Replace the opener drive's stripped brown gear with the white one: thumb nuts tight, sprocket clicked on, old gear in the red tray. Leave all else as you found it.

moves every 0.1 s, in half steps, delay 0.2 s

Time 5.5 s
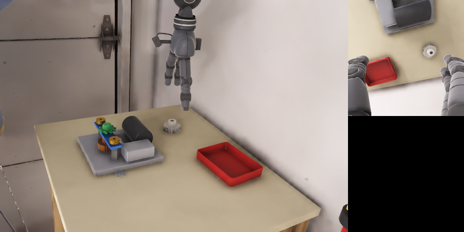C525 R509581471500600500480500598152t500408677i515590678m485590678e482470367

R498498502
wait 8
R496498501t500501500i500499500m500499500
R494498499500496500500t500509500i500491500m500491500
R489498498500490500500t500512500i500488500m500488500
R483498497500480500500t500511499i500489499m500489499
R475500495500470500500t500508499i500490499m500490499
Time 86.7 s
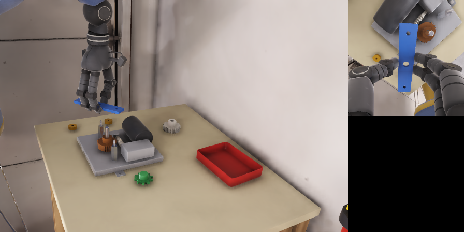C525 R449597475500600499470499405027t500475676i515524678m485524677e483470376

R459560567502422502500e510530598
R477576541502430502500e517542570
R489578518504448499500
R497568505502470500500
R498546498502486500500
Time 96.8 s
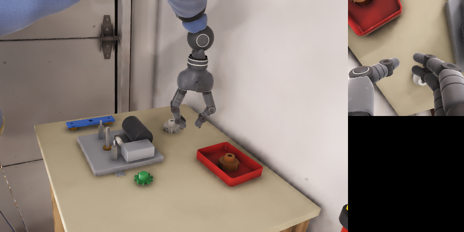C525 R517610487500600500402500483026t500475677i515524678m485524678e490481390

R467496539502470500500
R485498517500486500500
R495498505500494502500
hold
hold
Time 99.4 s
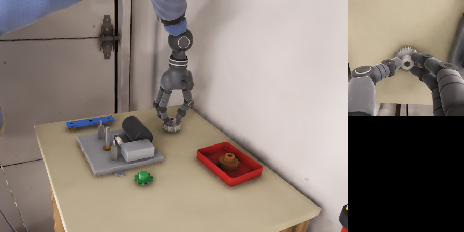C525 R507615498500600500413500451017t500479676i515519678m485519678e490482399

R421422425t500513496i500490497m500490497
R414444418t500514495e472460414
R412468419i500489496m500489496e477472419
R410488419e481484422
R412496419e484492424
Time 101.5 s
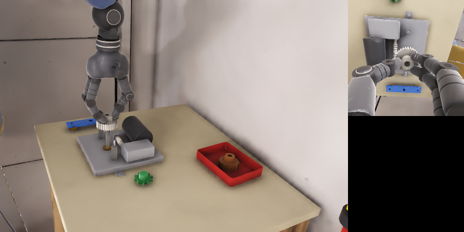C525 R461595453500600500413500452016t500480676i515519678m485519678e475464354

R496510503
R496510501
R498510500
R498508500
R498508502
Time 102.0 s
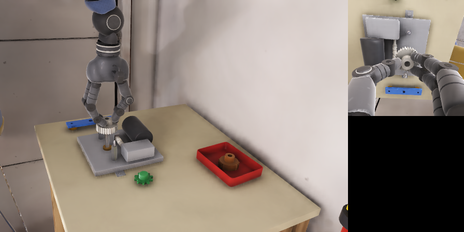C525 R461598454499600500413500451016t500480676i515518678m485519678e477466355

R498508502
R498510502
R498510500
R498508500e502504502
R496508501
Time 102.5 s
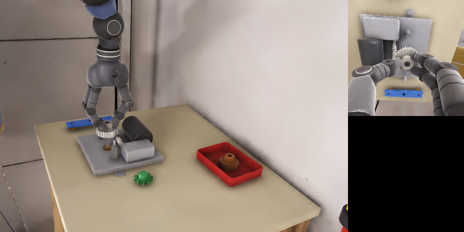C525 R461601454499600500413500452016t500480676i515518678m485519678e479468356

R496510503500500498500
R498510502
R498508502
R498508500
R498510500
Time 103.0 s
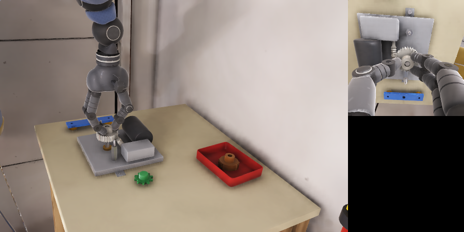C525 R461605454500600500412500452016t500480676i515518678m485519678e480469358

R498510500
R498510500
R498510500
R498510500
R498510502
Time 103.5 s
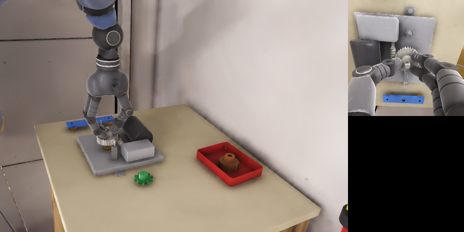C525 R461608454500600500413500452016t500480676i515518678m485519678e481471359

R498508502
R498508500
R498510500
R498510500
R498510502
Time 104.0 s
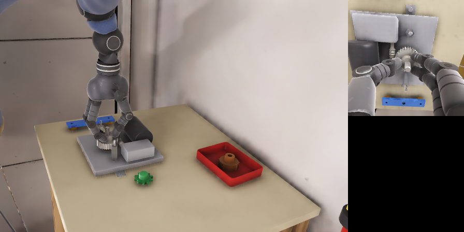C525 R461611454500600500413500452016t500480676i515518678m485519678e483473360

R498510502
R498498500
hold
hold
hold
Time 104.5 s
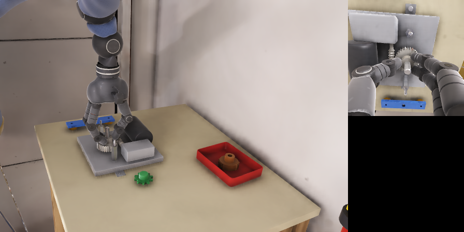C525 R461612454500600500413500452016t500480676i515518678m485519678e484475360

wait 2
Rt500512496i500490497m500491497
Rt500505498i500496499m500496499
Rt500499500i500501500m500501500
Rt500498500i500502500m500502500
Rt500497500i500503500m500503500
Rt500497500i500503500m500503500
hold
R496490503i500502500
R496478503i500502500
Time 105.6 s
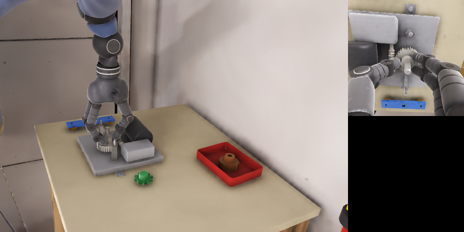C525 R461612453500600500413500452023t500476676i515522678m485523678e484475360

R496456503
R498434500t500499500
R498432500500508500500t500493500i500506500m500506500e468464471
R498448502500518500500i500506500e476474480
R492470514498536500500m500505500e492488499
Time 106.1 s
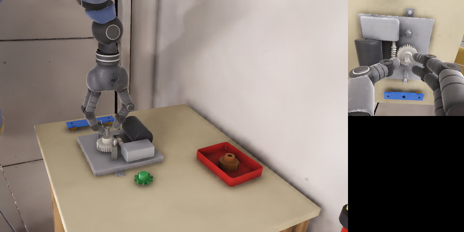C525 R461600453500600500411500454029t500474676i515525678m485525678e478468355

R483488532498558500500e503496526
R469496555500570500500e510498555
R457498573500574500500e515498579
R449502585500574500500e516502595
R446512591500574500500e517510605
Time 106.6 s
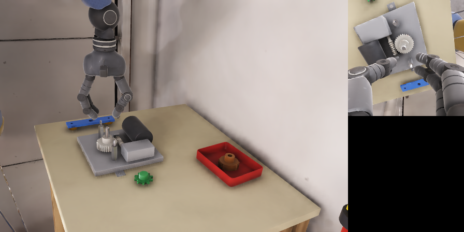C525 R457596462500600500400500497038t500469676i515530678m485530678e478465362

R444524594500576500500e519520612
R448542591500580502500e522534616
R450558582502580502500e525548611
R462556560502570500500
R476546537502558500500
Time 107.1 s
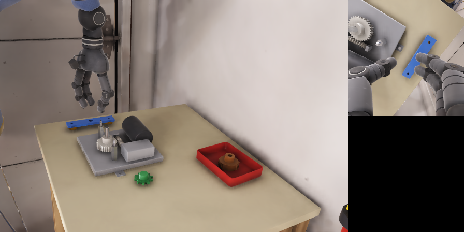C525 R442606488500600499428500569038t500469676i515530678m485530678e483470399

R489530516502538500500
R497512505502518500500
R498502500
hold
hold
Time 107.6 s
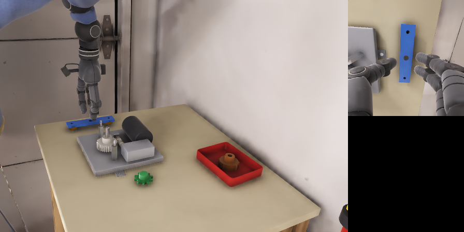C525 R439613493500600500452500588038t500469676i515530678m485530678e486477407

R496508501
R496520501
R498532500e508520513
R498538500
R496528503
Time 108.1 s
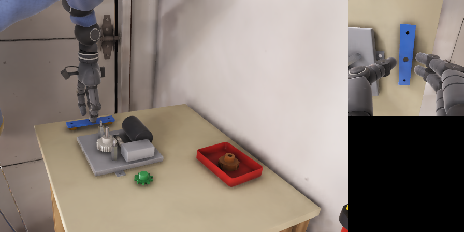C525 R439616493500600500452500588038t500469676i515530678m485530678e487479408

R496512503t500504500i500496500m500496500
R498502500t500505500i500495500m500495500
Ri500495500m500495500
Rt500505500i500495500m500495500
Rt500499500i500499500m500495500
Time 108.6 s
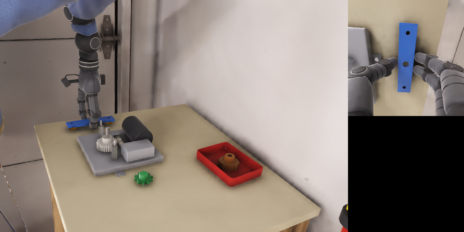C525 R439621493500600500452500588031t500472676i515526678m485526678e488482411

Rt500504499i500497499m500497499
Rt500512496i500492497m500492497
Rt500519493i500487495m500488495
Rt500519492i500486495m500486495
R498496502t500519493i500485495m500485495
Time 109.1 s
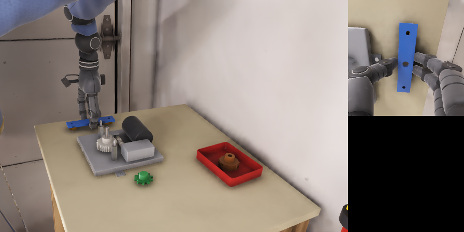C525 R439621493500600500452500588027t500474676i515524678m485524678e488483411

R498484502
R500468498500496500500
R504444487500484500500
R513422471500466500500e476446435
R527416448500446500500e474440403
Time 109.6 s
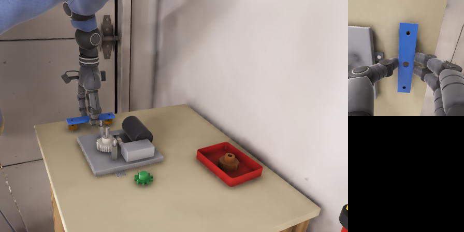C525 R439617492500600500449500586026t500475676i515524678m485524678e487481409

R539422428500430500500e474448381
R546442418498424500500e479464378
R547462416498424500500e483480385
R546478418498424500500e486492393
R542490421500424498500e488500401
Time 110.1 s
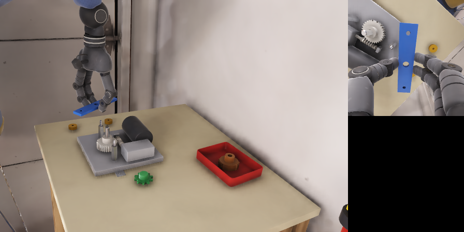C525 R449598475500600501410500544026t500475676i515524678m485524678e481467382

R541498423500422498500e489506408
R531500439498422498500e491506430
R523502459498424498500e494504454
R511512482498442498500e503508481
R501522496500464498500e510514500
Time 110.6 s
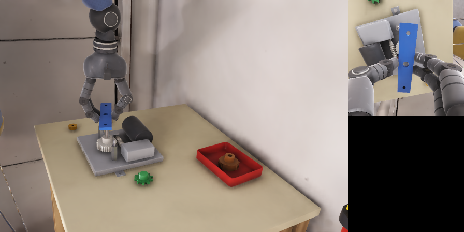C525 R460597455500600501403500474026t500475676i515524677m485524678e477466357

R496522503500482500500e511514506
R496512503
R498504500
hold
hold
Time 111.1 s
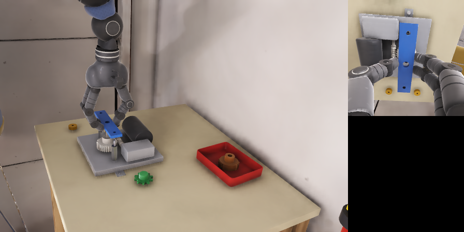C525 R461602453500600500413500452026t500475676i515524678m485524678e479468356

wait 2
R498500500
R498504500
R496508501
R496508501
R498508502500498498500
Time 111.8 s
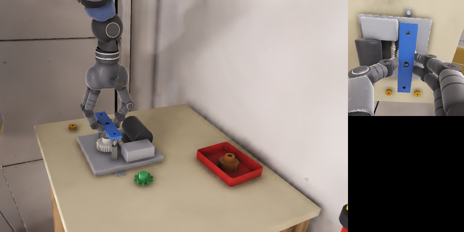C525 R461603453500600500412500452026t500475676i515524678m485524678e479469356

R498508502
R496508501
R498508500
R498510502
R498510502
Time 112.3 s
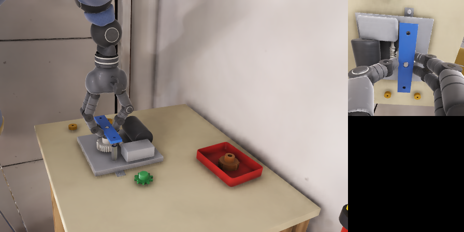C525 R460606453500600500413500451026t500475676i515524677m485524678e481471357

R498508500
R496508501
R496510501
R498510502
R498508502
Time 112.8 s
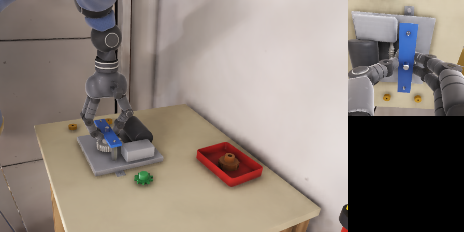C525 R460609453500600500413500451026t500475676i515524678m485524678e482473358

R498508502
R498498500
R498496500
hold
hold
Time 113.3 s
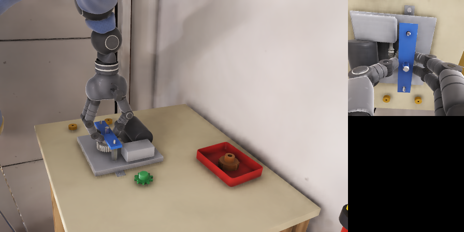C525 R461610453500600500413500451026t500475676i515524677m485523678e483474359

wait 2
Rt500514495i500489497m500489496
Rt500505499i500496499m500496499
Rt500499500i500501500m500501500
Rt500498500i500502500m500502500
Rt500497500i500503500m500503500
Rt500497500i500503500m500503500
hold
Rt500501500i500499500m500499500
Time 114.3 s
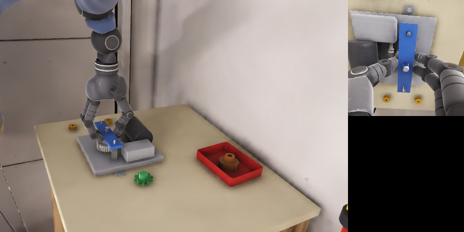C525 R461610453500600500413500451032t500472676i515526678m485526678e483474359

R496488503t500503500
R496474503t500501500i500500501m500499500
R498454502t500502500i500499500m500498500
R498438502t500509497i500493498m500492498
R496444503500490500500t500517494i500486496m500487496e472470481
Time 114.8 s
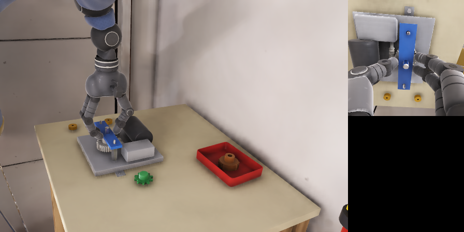C525 R460607453500600500413500451032t500472676i515527678m485526678e482473358

R497462507500478500500t500499500i500500501m500500501
R495482525498458500500t500494503i500503502
R489494551498440500500m500506502e507492550
R485498582500428500500e509490582
R479500604500424500500i500501500e507488604
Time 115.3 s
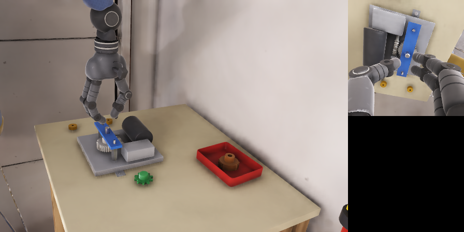C525 R460596456500600500426500432024t500476676i515523678m485523678e477466356

R475506617500424500500e508494619
R473518619502424500500e507504623
R477538614502422500500e509516623
R481558603502422500500e510530620
R484564580502428500500e512534597
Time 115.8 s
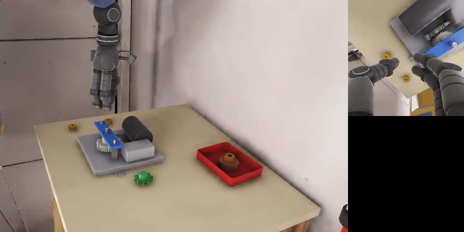C525 R454600485500600499489499401026t500475677i515524678m485524678e478463387

R489560551504438499500e510530567
R492544524504454499500
R495524507502472500500
R498508500502488500500
hold
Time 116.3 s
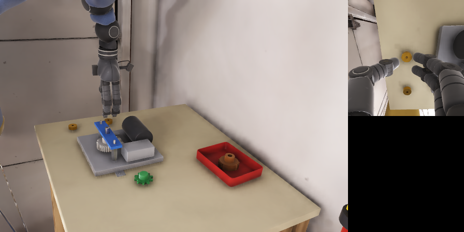C525 R452614501500600500544500410027t500475677i515524678m485524678e480469411

hold
R498498500500500500500
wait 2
R498506502
R498516502
R498526502
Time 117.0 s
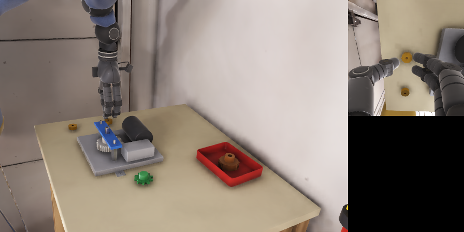C525 R452615500500600500547500411027t500475677i515524678m485524678e480470411

R498534502
R498528502
R498514502t500502500i500498500m500499500
R498502500t500505500i500495500m500495500
R498500500
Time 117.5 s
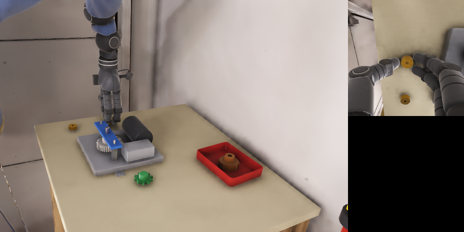C525 R452622501500600500546500411027t500475677i515524678m485524678e483475414

Rt500505500i500495500m500495500
Rt500500499i500495500m500501500
Rt500502499i500499499m500499499
Rt500506497i500496498m500495498
Rt500511496i500494497m500492497
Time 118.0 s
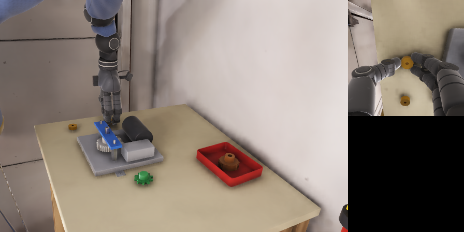C525 R452622501500600500546500411019t500478677i515519678m485521678e483475414

Rt500513496i500492498m500491498
Ri500492498m500491498
R496490501t500510497
R496476501
R498450498500488500500i500491497e482466479
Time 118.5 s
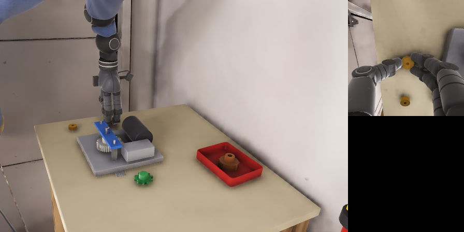C525 R452622501500600500546500411016t500481676i515519678m485519678e483475415

R499426492500472500500e471446465
R498416470500448500500e465436441
R500416443500424500500e462434418
R499432419500414500500e468442402
R500454402500412500500e472456395
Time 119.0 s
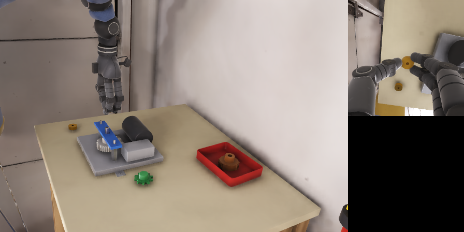C525 R452606496500600500570500429016t500481676i515518678m485519678e474460401

R500480400498412500500e482474402
R499504409498412500500e491492420
R499516431498426500500e500502445
R497516462498454500500e505506471
R497508484498478500500e502504489
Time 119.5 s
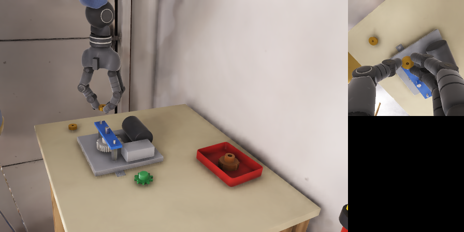C525 R452600470500600501600500502016t500481676i515518678m485519678e470453378

hold
hold
hold
hold
R496500501
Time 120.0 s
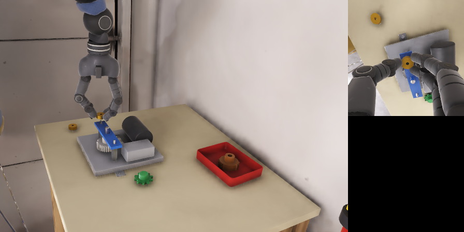C525 R452601467500600500598500518016t500481676i515518678m485519678e470454376

R496502501
R496506503
R498508502
R498508502
R496510501
R496510501
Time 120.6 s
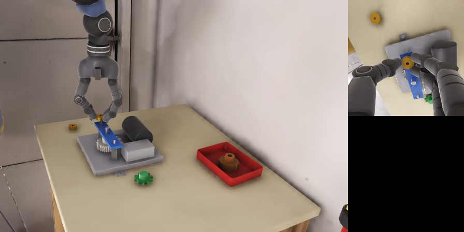C525 R452603467500600500598500517016t500481676i515518678m485519678e471454377

R498510500
R498508502
R498496502
hold
hold
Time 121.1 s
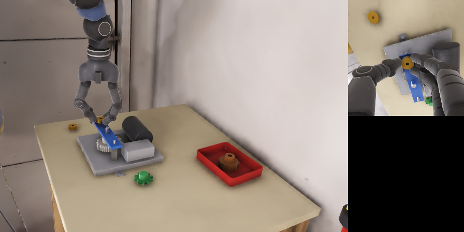C525 R452605467500600500598500517015t500481676i515518677m485519678e472456378

hold
R496498501
hold
R498498502500504500500t500512495i500491496m500491496
R496498503500520500500i500490496m500490496
R496498503500542500500t500513495
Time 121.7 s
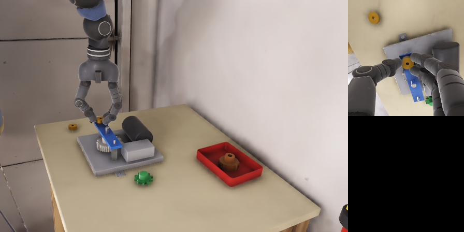C525 R452605467500600500599500517015t500480676i515518678m485519678e472456378

R499498504500568500500e506508499
R499498504498586500500
R499498504498594500500e510510498
R499498504500598500500
R498498502500596500500e509512494
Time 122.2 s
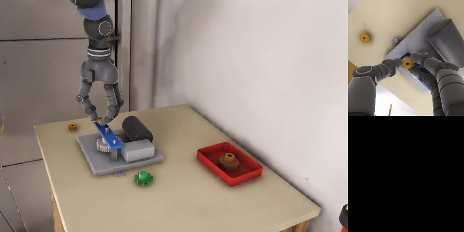C525 R452605467500600500592500461015t500481676i515518677m485518678e473457378

R498498502500596500500
R498498502500596500500e507512495
R500498502500596500500
R500498502498596500500e509512494
R500498502498596500500
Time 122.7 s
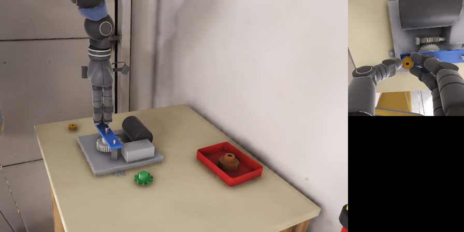C525 R453605468500600500518500402015t500481676i515518677m485518678e476460377

R500498502500596500500e509512494
R500498500500596500500
R500498500500596500500e507512495
R500498500498596500500
R498498500498594500500e507512495
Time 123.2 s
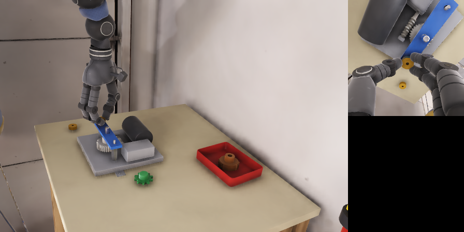C525 R453605468500600500441500420015t500481676i515518677m485518677e478462376

R498498500500596500500
R498498498500598498500e507510493
R498498498498596500500
R496498501498596500500e507510495
R498498498500596500500
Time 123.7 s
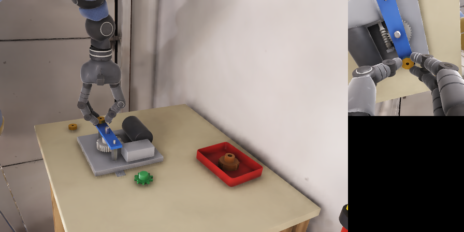C525 R454605467500600500400500496015t500481676i515518677m485518678e479465375

R496498499500596500500e506510491
R496498499500596500500
R496498501498596500500e507510495
R496498501498596500500
R494498501500598500500e507510495
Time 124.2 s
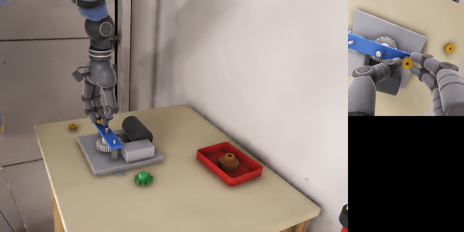C525 R453605466500600500435500576015t500481676i515518677m485518677e481467374

R494498501500596500500
R496498501500596500500t500512495i500491497e507510495
R496498503500580500500t500505498i500496498m500495498
R496498503500556500500t500499500i500499500m500501500
R496498501500528500500t500498500i500502500m500502500
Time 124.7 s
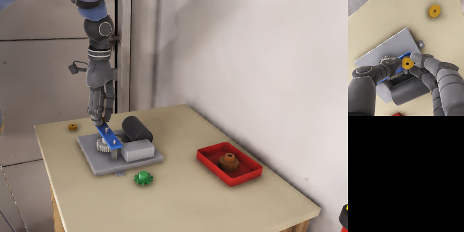C525 R453605466500600500518500598015t500481676i515518677m485518677e482469373

R498498500500510500500t500498500i500503500m500503500
Rt500497500i500504500m500503500
hold
hold
R498498502500490500500t500499500i500501500m500501500
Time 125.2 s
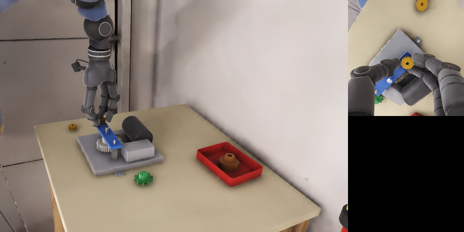C525 R453605466500600500537500593022t500477676i515522677m485522678e483470373

R498496502500472500500t500499500i500501500m500501500e496496499
R498496502500446500500t500499500
R498496502500422498500e494492499
R500496502500408498500t500499500i500501500
R498496502500404500500e496494499
